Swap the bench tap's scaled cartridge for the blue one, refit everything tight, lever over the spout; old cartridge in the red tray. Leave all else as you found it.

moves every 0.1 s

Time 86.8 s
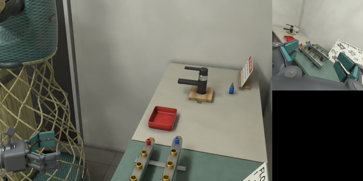C528 R445647440594507535535492407112e369530465

R500500502
B504500505
B513500517
B524501533
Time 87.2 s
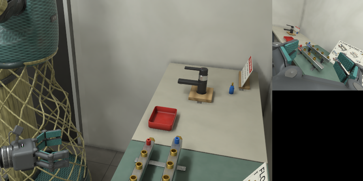C528 R454647442592507538538492408112e375530464

R509502502 B535502548
R510501504 B543502559
B548503564
R501497508 B549503567
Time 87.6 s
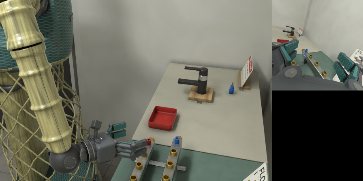C528 R511648459584507554554493416112e424528468

B547503563
R501495513 B541502555
B533502544
B522501529
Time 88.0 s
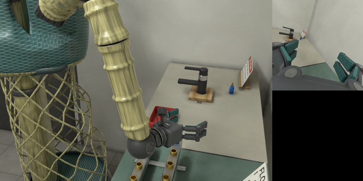C528 R554649481575508566566493426112e471523481

R497492514 B510501512
R494494515
hold
R499503523504498501500
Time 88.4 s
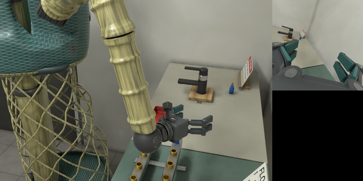C528 R556645482575509566567489426112e477520484

R502508526
R499508522505499501500
R497505514504499501500
R499503505
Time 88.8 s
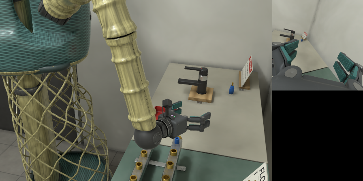C528 R555646489573507568568493427112e477523483

R504503497
R507504493500500499500
R505508495502500500500 B500500500
hold
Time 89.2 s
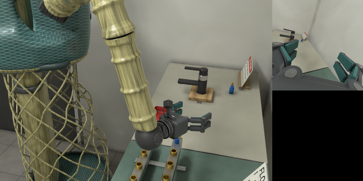C528 R556647489573507568568494427112e476527481

R504506497501500501500
R507505498500500503500
R511505502500500504500
R514506507500500505500
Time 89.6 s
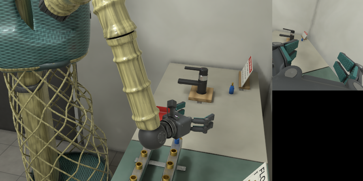C528 R559648490573510568568497427112e477530480

R516507511500500506500e502513496
R519506514500501508500e503509498
R521506517500501509500e507505502
R523507521499501510500e511503505
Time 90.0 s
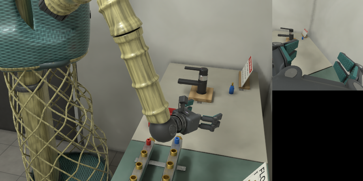C528 R568651497572518567568505427112e479531481

R525508525499501511500e511501506
R527507529499501512500e512499507
R527507532498502513500e514498509
R527507535498502513500e516496511
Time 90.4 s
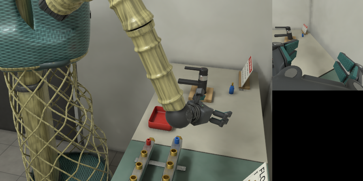C528 R578654508569530566565515425112e485529485

R527507538498503514500e517496512
R527507541497503515500e517496513
R525507544497504515500e518496514
R523506546496505515500e519497515
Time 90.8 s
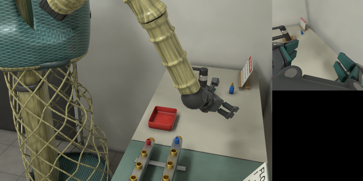C528 R592658528563548561555527421112e492527490

R522506547496505515500e520496517
R520506549496505514500e521496518
R518505550495506514500e521497519
R515504551495507514500e519498518
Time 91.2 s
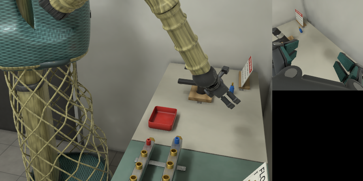C528 R601660550556565552541532415112e501525498

R511505552495507514500e520500518
R508503554494507513500e522499521
R505500556493508511500e524493528
R500497555493508510500e524489533
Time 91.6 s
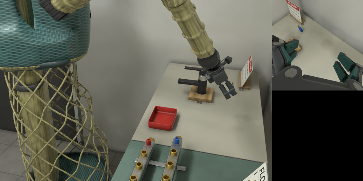C528 R604662572548578540525531408112e510524507

R497494554493509510500e521490530
R498490549492510507500e516497521
R498488544492510505500e513503515
R495488543493509505500e514503516
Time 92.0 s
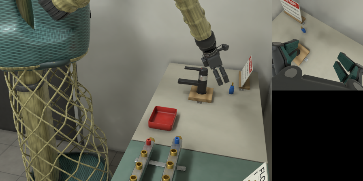C528 R603658594544587523508522403112e518523517

R492488543494509504500e515503518
R489487543494509503500e515502520
R488486541494509502500e514503520
R488484537494509500500e513504519
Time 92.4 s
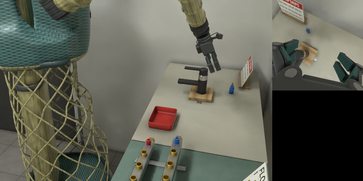C528 R599653610542590510495514401112e524524526

R486485534494508500500e513504518
R487484531495508499500e512503517
R487484529496508499500e511504517
R487484527496507498500e509504515
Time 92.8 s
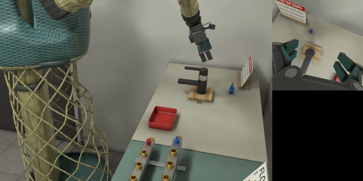C528 R592645625544590497481505402112e529525533

R487484524496506498500e509504514
R488486520497506498500e508504513
R489487517497505498500e507503512
R490488515497504498500e506503510
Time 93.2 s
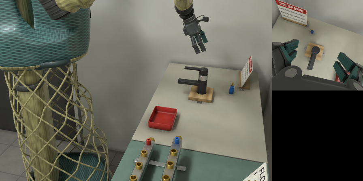C528 R587639633546588488473501404112e533527539

R492488513498504498500e505502508
R493491511499503498500e504502507
R494493508499502498500e503502506
R496495505499502499500e502501504
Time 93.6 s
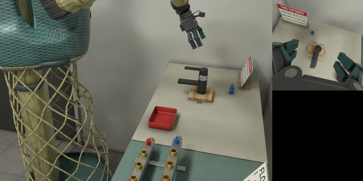C528 R584635637548586485469500405112e535528542

R497497503e501501502
hold
hold
hold
R499508499
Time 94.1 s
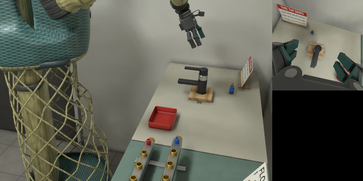C528 R584635638548586484468500405112e535528543

R497518497500499500500
R497529495500498500500
R497535493500498500500
R499530494
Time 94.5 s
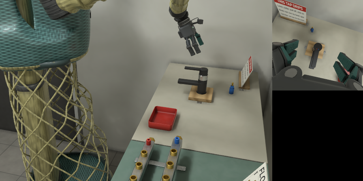C528 R583644636548586485470500405112e537534542

R501521496500499499500
R502510499
R500503500
hold
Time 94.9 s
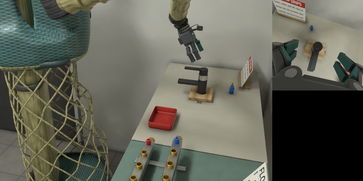C528 R583652635549586485471500404112e538537543

hold
hold
R503507500500500500460
R506515499
R509523497
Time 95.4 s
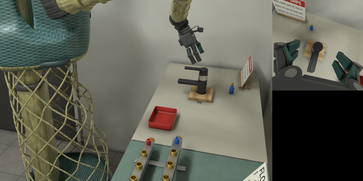C528 R585655634549586485471500404096e539539543

R512528496
R512526496500499500500
R510521496
R508515497
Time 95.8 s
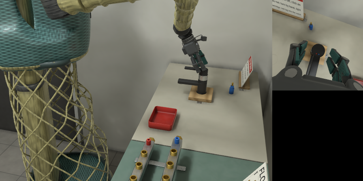C528 R590666632549586486472500404072e541546545

R506510498500500500500
R503505500
hold
hold
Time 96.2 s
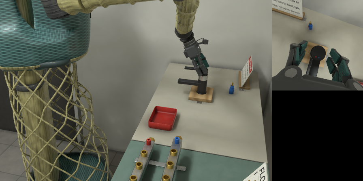C528 R591669632548586486472500404072e542548545

hold
hold
R500500500500500500460
R500500500500500500460
R499500500500500500460
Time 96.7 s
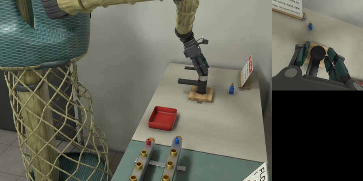C528 R591669632548586486472500404056e542548545

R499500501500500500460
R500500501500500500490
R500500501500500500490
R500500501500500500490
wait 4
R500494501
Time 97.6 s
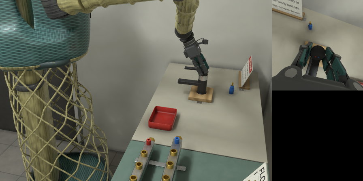C528 R591669632549586486472500404042e542548545

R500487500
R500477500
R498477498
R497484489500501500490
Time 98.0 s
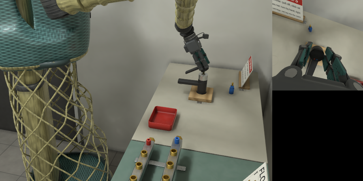C528 R591661631549586486472500404044e540543543

R496493478500502500490
R493508466500503500460
R491520458500504500490
R490529456500504500490
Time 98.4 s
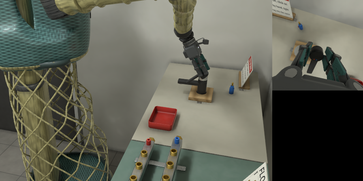C528 R588665615548586484467500406043e535544532

R490533459500505500490
R491538461499505500500
R492540464499505500500
R492543468500505500500
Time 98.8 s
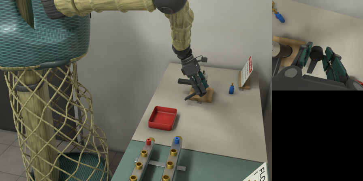C528 R584682599547586480460500408043e532554523

R493543474500504500500
R495538483
R498531493500501500500
R499523499
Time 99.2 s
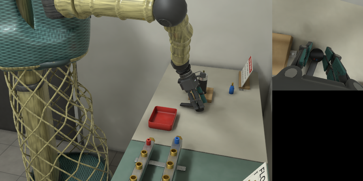C528 R583698592546586478457500410043e532564521

R499516500
R498512500
hold
hold
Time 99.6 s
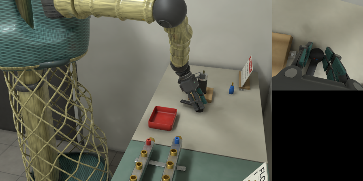C528 R583699593547585478458500409043e533566522

R499505500501501502533
R500500500
R502497500
R499494501
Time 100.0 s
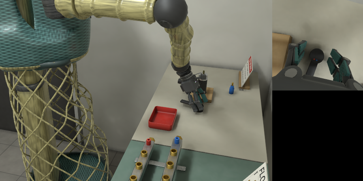C528 R584699592545586478457500410076e532566521

R494488504500500500500
R491480507
R488470513500498500500
R485462520500497500500
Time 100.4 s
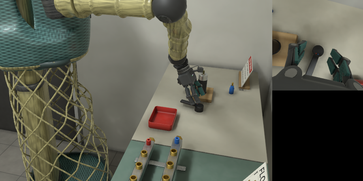C528 R579689596546586480459500409076e531561520

R488458527500497500500
R493460533499496500500
R499465539499495500500
R504470543500495500500
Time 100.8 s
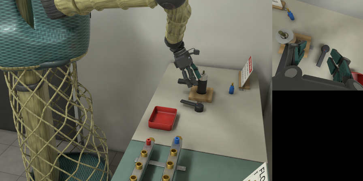C528 R577674609547586482464500407076e533551525

R510475544500496500500
R514481545500496500500
R519492541500496500500
R522504534500497500500
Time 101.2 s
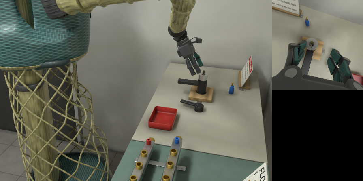C528 R584666629548586485470500405076e539546540

R522516519500498500500
R518522506
R513520498501499500500
R508515497
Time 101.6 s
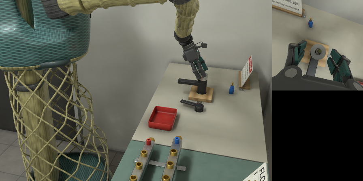C528 R591675632548587486471500404076e543551547

R504508498
hold
hold
hold
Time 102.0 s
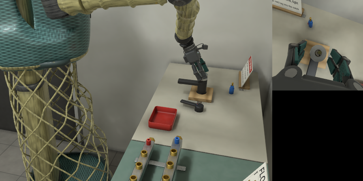C528 R591676632548586486472500404076e543553546

R499500500500500500460
R500500500500500500460
R500500500500500500460
R500499500500500500460
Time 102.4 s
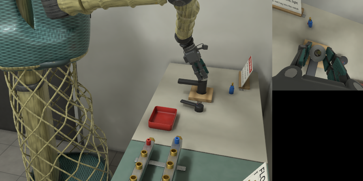C528 R591676632548587486471500404046e543553546

R500500501500500500490
R500500501500500500490
R500500501500500500490
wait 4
R500493501
R500485500
R500477500
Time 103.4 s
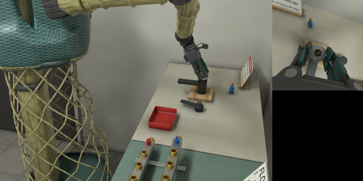C528 R592673632548587486472500404046e543551546

R499477500
R500475500
R500474502e495487495
R494481508500499500500
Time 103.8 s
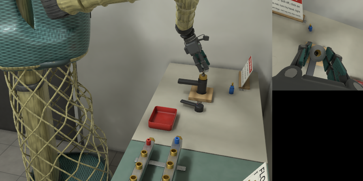C528 R592664632548586486472500404046e540545543

R487492516
R481508527499497500500
R476522535499496500500
R474531537500495500500
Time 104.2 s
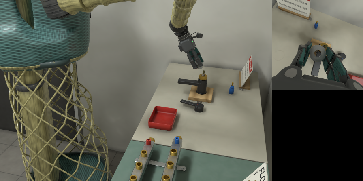C528 R584665642549586487475499403046e544546551

R474534535501495500500
R475537532501495500500
R477539530500495500500
R479541529500495500500
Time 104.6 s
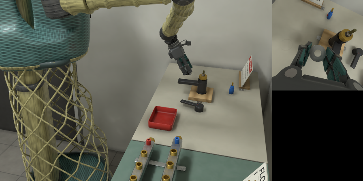C528 R574679655549586491482500402046e549558566

R481541526500496500500
R487537517500497500500
R493530508
R497522503501499500500
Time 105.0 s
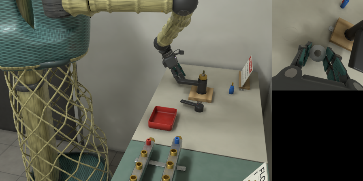C528 R568697665550586493487499401046e552570576

R499516500
R500508500
R500502500
hold
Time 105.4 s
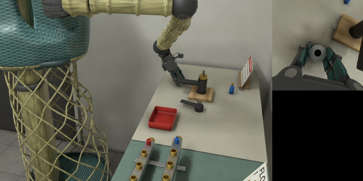C528 R567701665550586494487500401046e552574577

hold
R500501500500500500524
R500500500
hold
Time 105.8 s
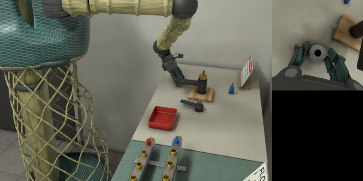C528 R567701665550586494487500401070e552574577

R499497500
R495489500501502500500
R491479500504506501500
R492467496510515504500
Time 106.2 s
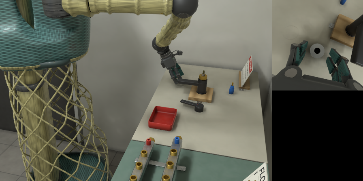C528 R565695665548587494481504402070e552572575

R496457490516525507500
R505455481520533509500
R514457476521539511500
R522461473519543512500
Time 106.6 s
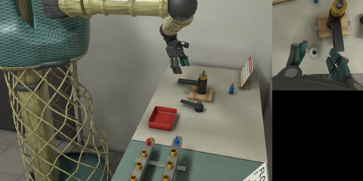C528 R568676656534594499433524429070e547568552

R526466472517544513500
R528471470514545513500
R528475471511543513500
R520485480506529509500
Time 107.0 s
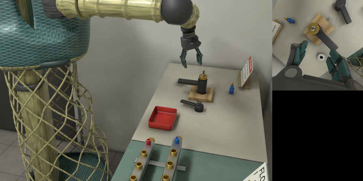C528 R578665645518598502403518483070e540567534

R510495491502513504500
R505499497500506501500
R504498497500505501500
R504498496500505501500
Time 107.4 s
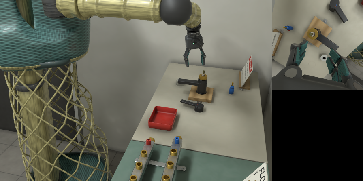C528 R582663642513599502401513499070e538567532

R504499495500505501500
R504499496500505502500
R504499496500505502500
R504499496500505501500
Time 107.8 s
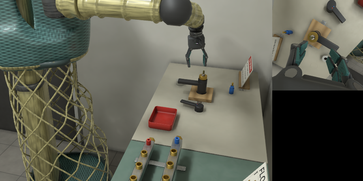C528 R584663639511599501401511507070e538567531

R505499496501505501500e499506498
R505498497501505501500e498513495
R504499496500505502500e498519494
R503500497500505502500
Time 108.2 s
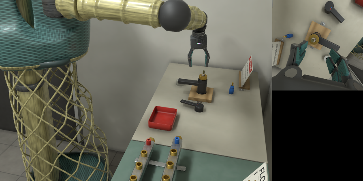C528 R586662638508600501401508515070e537572529

R503499500501504501500
R504497500501504501500
R504499495500506501500
R505501495500506501500e480614490
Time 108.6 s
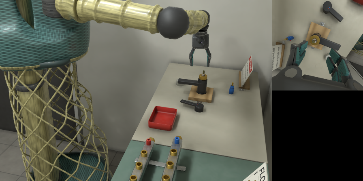C528 R588661637507600501403506522070e536578528

R506507493500506502500e477620498
R508508490499508502500e475609504
R508510488499510502500e476594509
R507511487499511502500e477579512
